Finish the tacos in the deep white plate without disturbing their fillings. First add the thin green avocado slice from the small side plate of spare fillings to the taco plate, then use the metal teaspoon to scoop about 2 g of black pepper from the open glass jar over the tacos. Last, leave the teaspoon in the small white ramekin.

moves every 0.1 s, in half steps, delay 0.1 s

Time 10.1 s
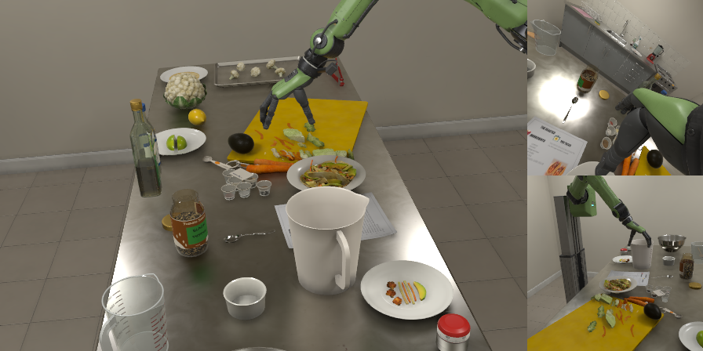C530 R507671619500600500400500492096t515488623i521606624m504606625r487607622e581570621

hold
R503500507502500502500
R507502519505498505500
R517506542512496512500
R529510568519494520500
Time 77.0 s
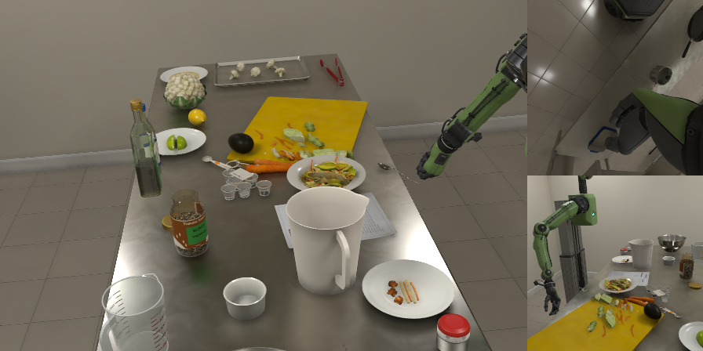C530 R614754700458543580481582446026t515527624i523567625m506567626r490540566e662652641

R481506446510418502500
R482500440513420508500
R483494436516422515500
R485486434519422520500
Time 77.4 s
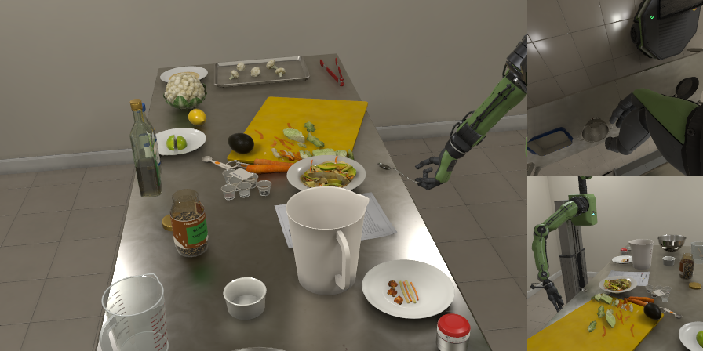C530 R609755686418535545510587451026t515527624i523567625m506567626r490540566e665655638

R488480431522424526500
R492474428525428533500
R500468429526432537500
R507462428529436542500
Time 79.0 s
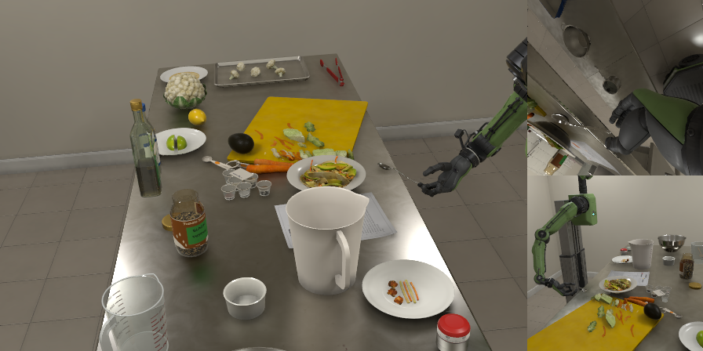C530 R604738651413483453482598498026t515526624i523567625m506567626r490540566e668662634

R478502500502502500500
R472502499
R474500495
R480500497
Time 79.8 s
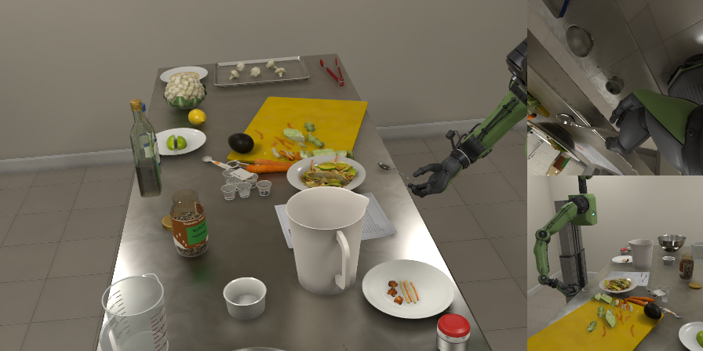C530 R597738650413483454482598499026t515526624i523567625m506567626r490540566e666662634

hold
hold
Rt500504500i500496500m500495500
hold
Rt500504500i500495500m500494500
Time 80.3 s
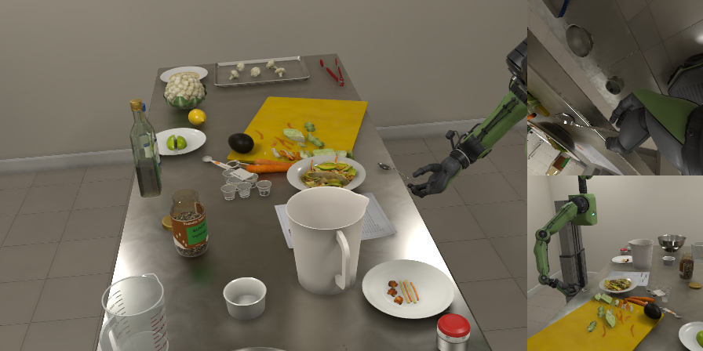C530 R597738650413483454482598499022t515528624i523565625m506565626r490540566e666662634

Rt500504500i500495500m500494500
Ri500495500m500494500
Rt500504500i500495500m500494500
Rt500504500i500495500m500494500
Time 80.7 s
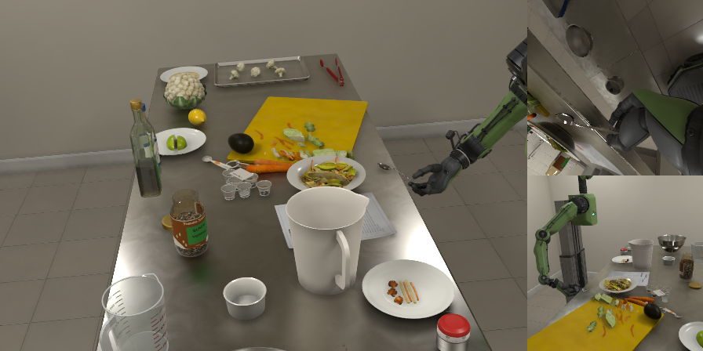C530 R597738650413483454482598499011t515533624i523559625m506558626r490540566e666662634

Rt500504500i500495500m500494500
Rt500504500i500495500
Rt500504500i500495500
Rt499500500i500498500m500498499
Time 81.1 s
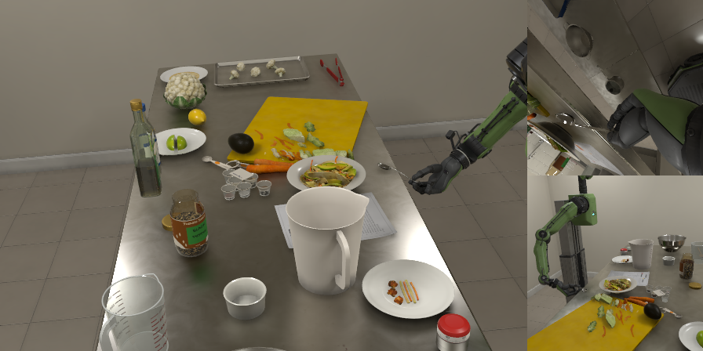C530 R597738650413483454482598499001t515537624i524554626m506552626r490540566e666662634

Rt500506498i499497498m500495497r500500499
Rt501512495i498495497m499492496r500500497
Rt502517494i498494497m499492496
Rm499492496r500500497
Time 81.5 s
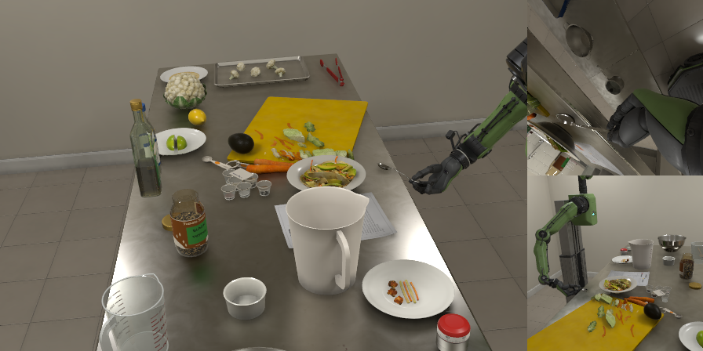C530 R597738650413483454482598499000t515538624i523551625m506551625r490540564e666662634

Rm499491495r500500497
Ri499493497
Rr500500497
hold
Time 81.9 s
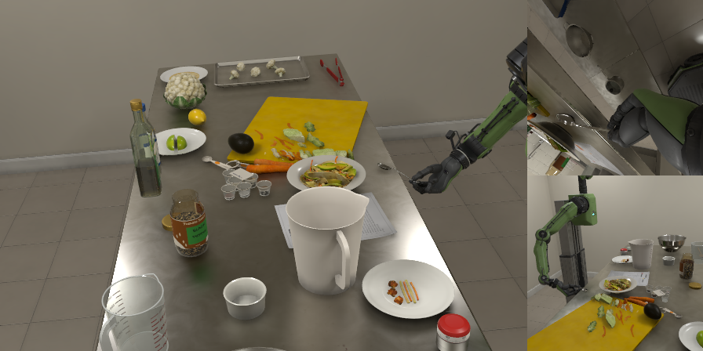C530 R597738650413483454482598499000t515539624i523551625m506551625r490540561e666662634

Rt501515494r500501497
R502498500
R504492501498496500500
R504480501496492501500i498494498r500501498
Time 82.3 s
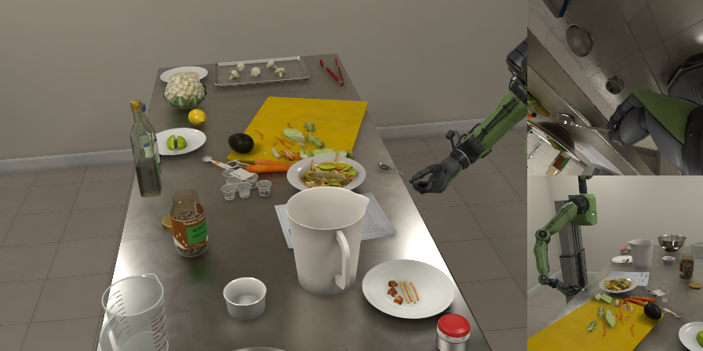C530 R597738650413483454482598499000t515539624i523551625m506550625r490541558e666661635

R504468503493488503500
R496450522495482503500
R485436540500480502500
R466424557506482501500
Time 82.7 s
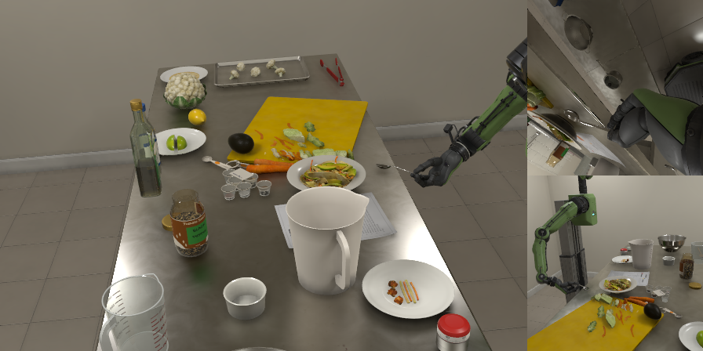C530 R598731652417480447481598494000t516539624i523552625m506550625r490542556e664658638

R446418564510484502500
R427418554509488508500
R416422540504492511500m499493496r500501500
R406428528499500516500
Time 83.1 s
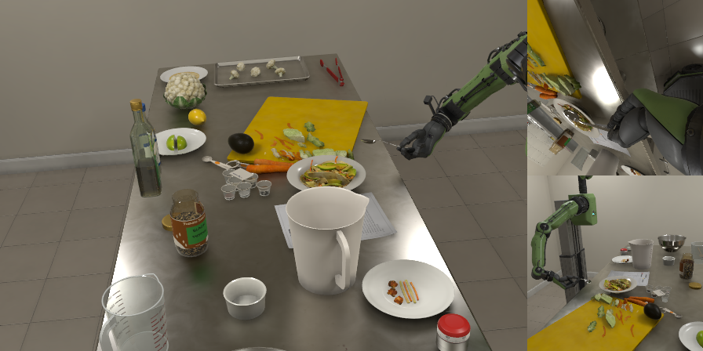C530 R585712665425482436478598497000t516539624i523552625m506550625r490542556e650648646

R398434516495506519500
R393444506488512522500
R391452499481518525500
R387458494477522526500
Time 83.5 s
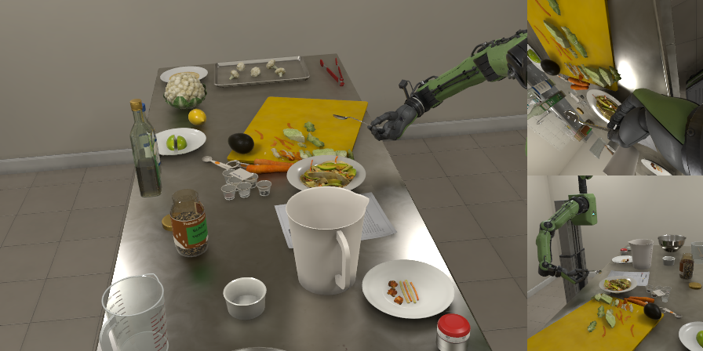C530 R566699668426470440467594494000t516539624i523552625m505550625r490543556e643648646

R384462490473524528500
R381466483469526527500
R380468479465528526500t499515495i499492497m500493497
R381468475463528524500
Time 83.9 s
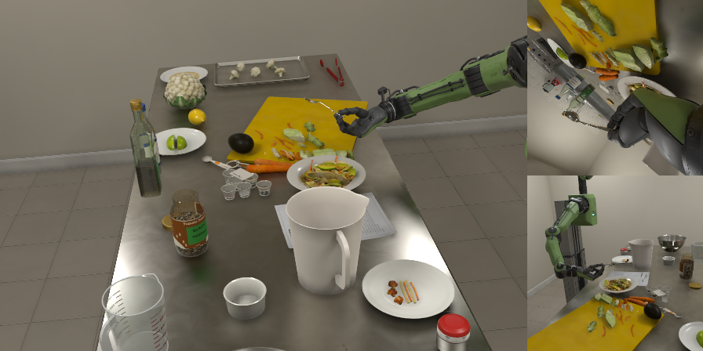C530 R541690667426445461447583484000t516539624i523552625m505550625r490543556e635659642

R381470473462526520500
R380472469458524517500
R380472467457522515500
R379474460455520512500
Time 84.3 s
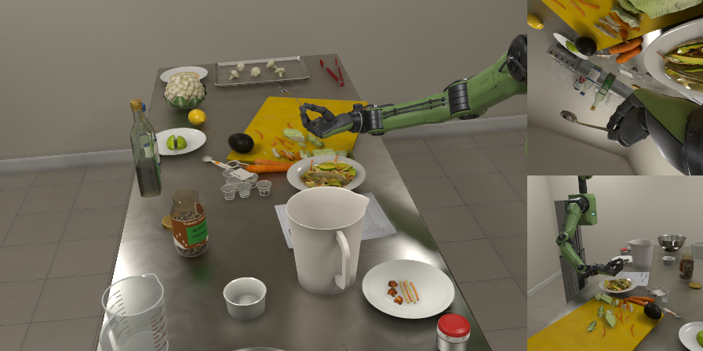C530 R516681662432427493430567474000t515539624i524552625m506550626r490543556e622670632

R380478454454518508500
R383484447453514502500
R384486441454512498500
R388488433454510496500
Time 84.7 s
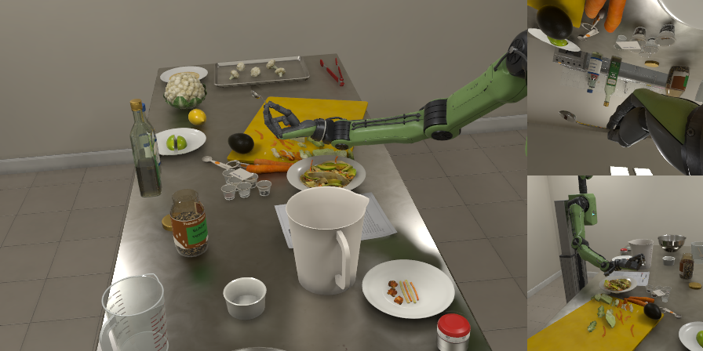C530 R488676653439427531422550463000t515539624i524551625m506550626r490543556e598676614

R393488428457506492500
R400488421457504488500
R405484418460502485500
R412482413464500484500
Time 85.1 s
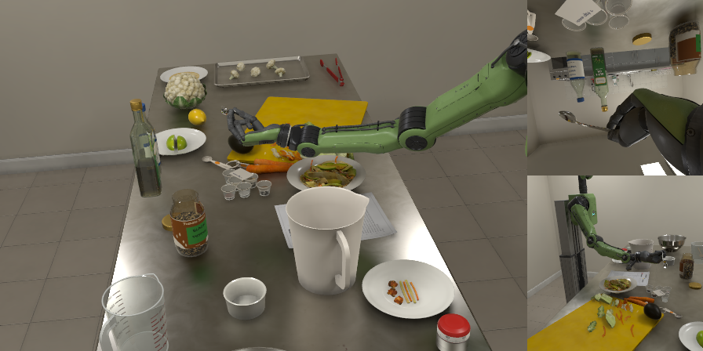C530 R467674641438442553422541453000t515539624i524551625m506550626r490543556e584673603

R417480408467498482500
R424480401467496478500
R431476396470496476500
R440476392472494475500
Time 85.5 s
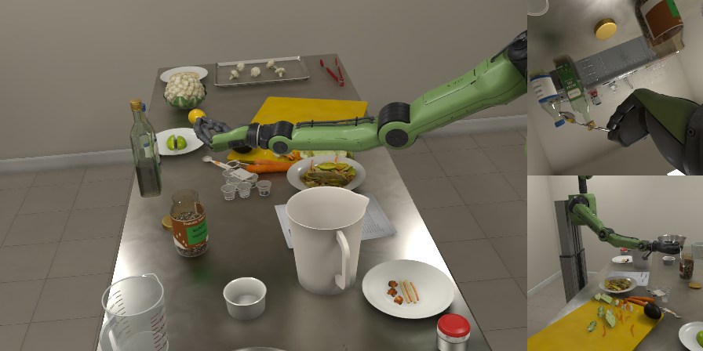C530 R448671622432466565427538443000t515539624i524551625m506550626r490543556e570663589

R449474387474492473500
R460474383477492471500
R468474381477490468500
R483478379482490466500
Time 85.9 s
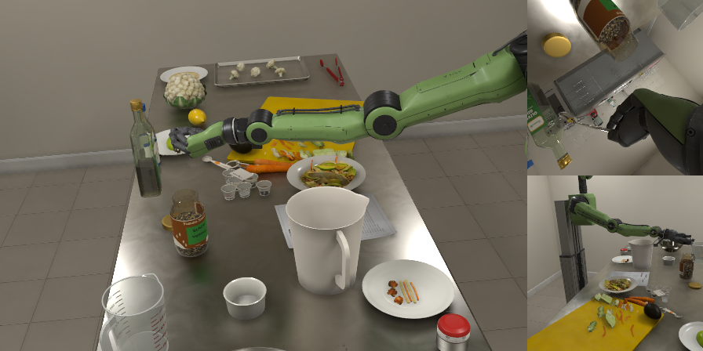C530 R437666599424493565438539432000t515539624i524551625m506550626r490543556e560649577

R495478377484488465500
R507486381488488465500
R515488393491488468500
R519498418495492473500
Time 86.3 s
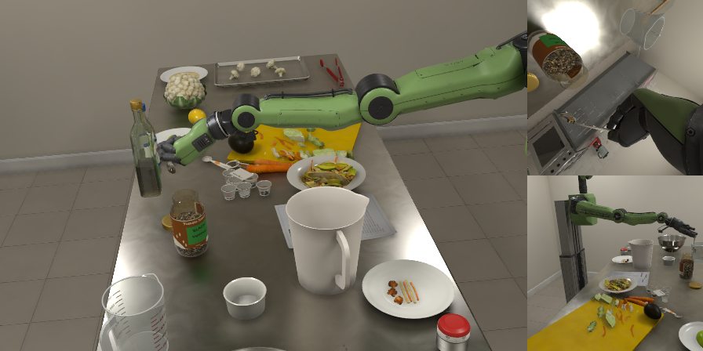C530 R435663570421524557457545421000t515539624i524551625m506550626r490543556e554632563

R516498444495494481500
R512502468498496489500
R505502483499498494500
R501500492e501494496
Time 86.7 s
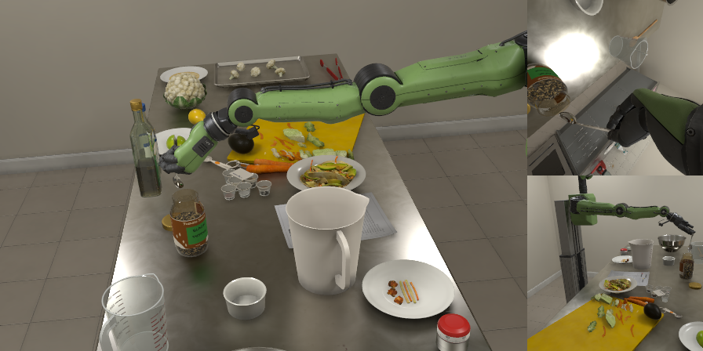C530 R438663559422535553466548419000t515539624i524551625m506550626r490543556e554627560

Re502504498
hold
hold
R502500498502498498500
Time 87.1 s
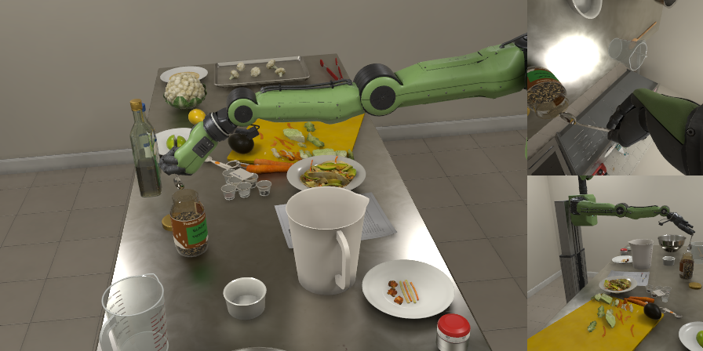C530 R438663558423535552467548419000t515539624i524551625m506550626r490543556e554628559

R505500497505496497500
R507506497505496495500e498494498
R508518501501500494500
R503528507490508500500
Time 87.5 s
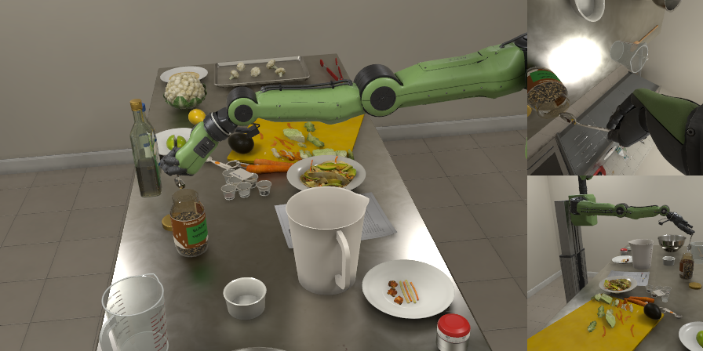C530 R439664558423536552470551419000t515539624i524551625m506550626r490543556e554627559

R498542514481516507500
R495544517476518510500
R497548518478518510500
R500546514479516513500
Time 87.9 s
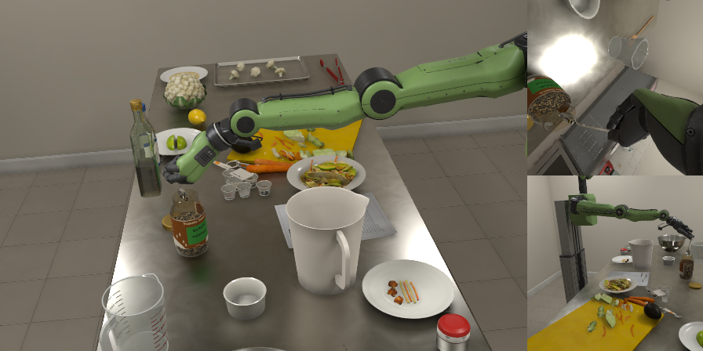C530 R439672561426540555460540417000t515539624i524551625m506550626r490543556e554631560

R500548512480514511500e505518507
R502548511486510510500e505514507
R506544511492506509500e505528505
R513550508502500502500e510534504
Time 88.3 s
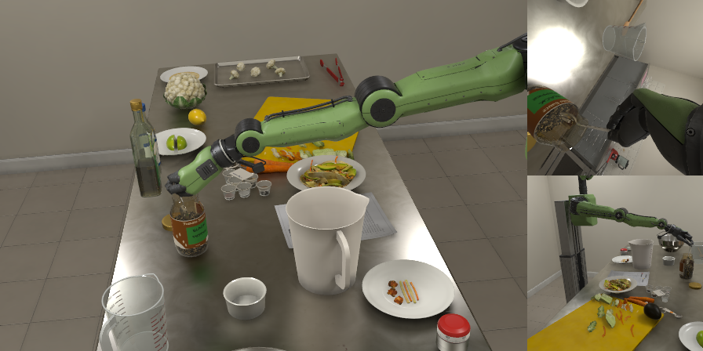C530 R439682564429542556449524417000t515539624i524551625m506550626r490543556e555636562

R513542504513494496500e506522501
R512528500522488490500e506516499
R509510497529482487500e502504498
R509504495531480487500e499496496
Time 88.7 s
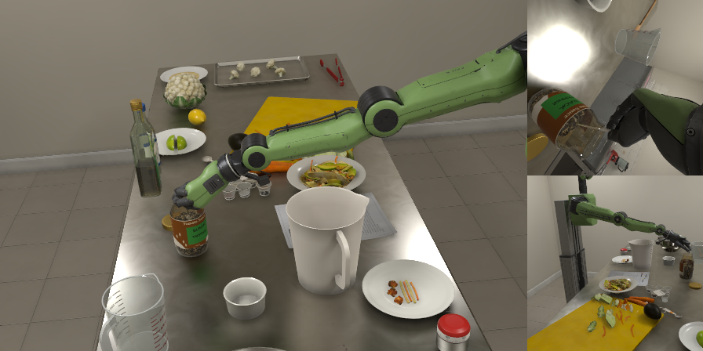C530 R442691565427538556455534418000t515539624i524552625m506550626r490543556e556642562

R509504495529480487500e501492496
R509502495528480489500e496496497
R507498493528478489500t500516493i498493497e499494496
R504494489528478491500
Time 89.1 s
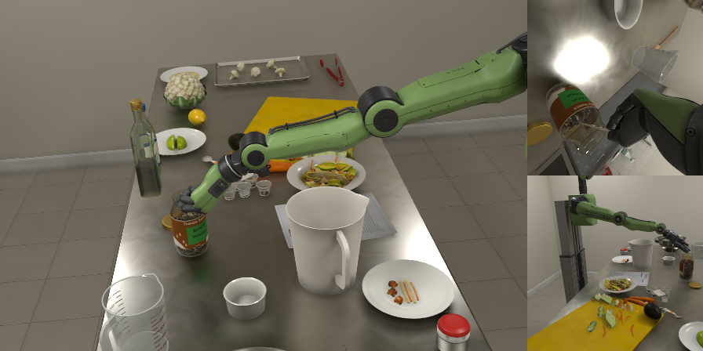C530 R444691564421533552471556422000t515539624i524552625m506550625r490543556e556641561

R503490482526476492500
R503490480526476492500
R505492481526476492500e501514492
R507496483526474492500e509530494
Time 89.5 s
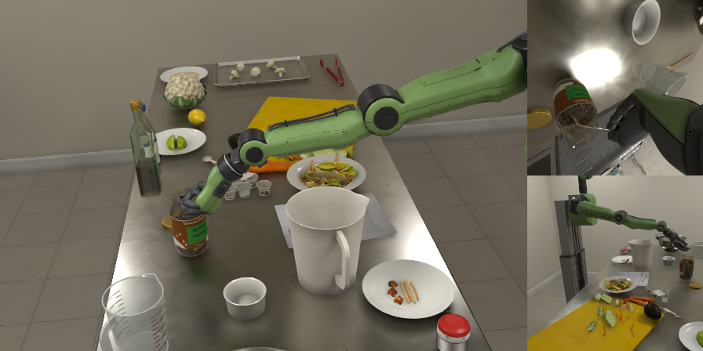C530 R444689560415528544488572431000t515539624i523551625m506550626r490543556e556641560

R511500486526474492500e509532494
R512500488526474492500
R512500488525474494500
R517506487523474496500
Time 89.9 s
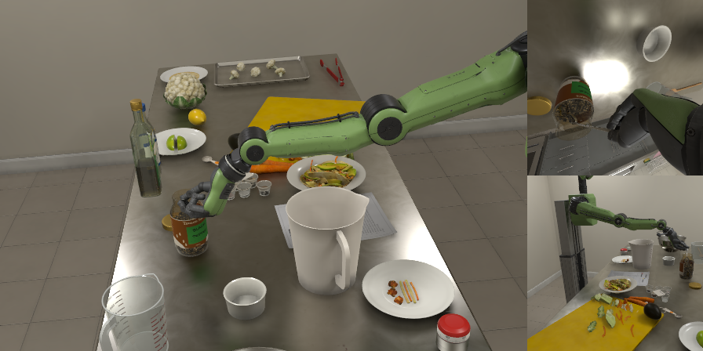C530 R446689556409526531505584446000t515539624i523551625m506550626r490543556e559647558

R519506487523474496500
R518506491525472498500
R517506495524472502500
R519514497524472504500
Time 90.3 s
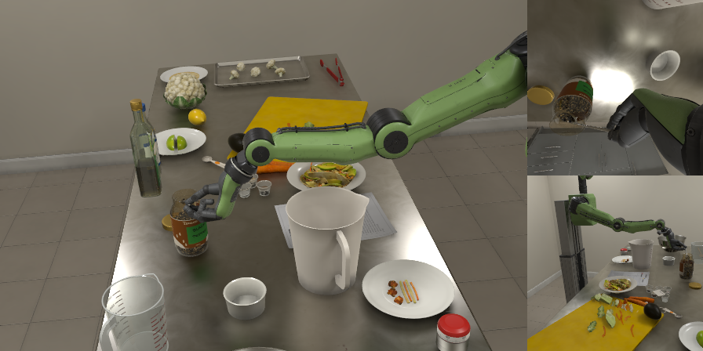C530 R449690553405524519515591462000t515539624i523551625m506550626r490543556e561654558

R518516501523474506500
R520506503521478510500
R522490504514484513500
R514472500508492512500
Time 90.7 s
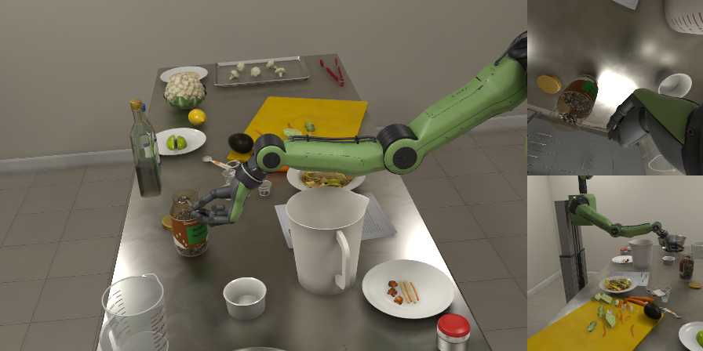C530 R454692552401516503516597483000t515539624i523551625m506550626r490543556e569667559

R506460499503498509500
R500462498
R500472500
R500482500
